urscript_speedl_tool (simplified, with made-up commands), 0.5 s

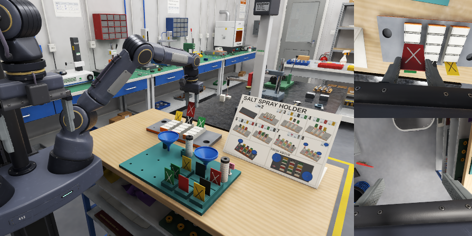R -281 220 431, 0 100 0, 65 0 76, 110. L 78 393 1119, 6 100 6, -80 1 60, 44. Base. Camera 601, 0 39 92, 100 0 0

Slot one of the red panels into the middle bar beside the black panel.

right: speedl(in_tool([0.000, 0.001, 0.000, 0.00, 0.00, 0.00]), a=5)
right: rq_move(0)
left: speedl(in_tool([-0.129, 0.127, 0.125, 0.00, 0.14, -0.03]), a=5)
left: rq_move(175)
set_base([0.000, 0.000, 0.000])
